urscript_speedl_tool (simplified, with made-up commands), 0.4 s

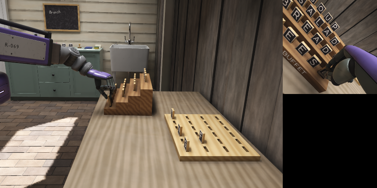R -139 306 984, 26 96 -13, 96 -24 15, 4, tips 14 39 123, 21 59 122, 4 57 124, -9 31 78, -18 32 70. Base. Camera 382, 1 29 96, 100 -3 0

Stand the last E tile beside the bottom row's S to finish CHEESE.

speedl(in_tool([0.001, 0.002, 0.010, 0.21, 0.11, 0.00]), a=5)
rq_move(255)
set_thumb([0.000, 0.000, 0.000])
set_index([0.000, 0.000, 0.000])
set_middle([0.000, 0.000, 0.000])
set_ring([0.000, 0.000, 0.000])
set_little([0.000, 0.000, 0.000])
set_base([0.000, 0.000, 0.000])
